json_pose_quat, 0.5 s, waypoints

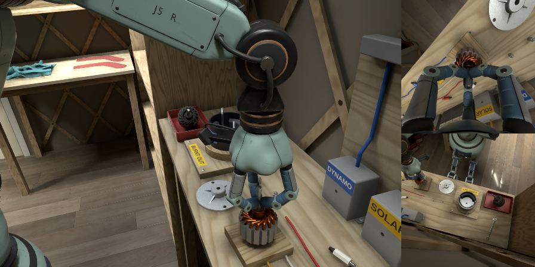R 460 -153 95, 1 0 -100, 95 32 1, 3, tips 0 -9 132, 8 4 132, -8 5 132. Base. Camera 286 -496 442, 21 85 -48, 96 -27 -6
{"arm": {"position": [0.460, -0.153, 0.095], "rotation": [0.002, 0.582, 0.813, 0.004], "gripper": 0.003, "thumb": [0.000, -0.009, 0.132], "index": [0.008, 0.004, 0.132], "middle": [-0.008, 0.005, 0.132]}, "base": [0.000, 0.000, 0.000]}

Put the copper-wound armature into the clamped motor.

{"arm": {"position": [0.460, -0.153, 0.107], "gripper": 0.000, "thumb": [0.000, 0.002, 0.124], "index": [-0.007, -0.003, 0.119], "middle": [0.007, -0.005, 0.119]}}
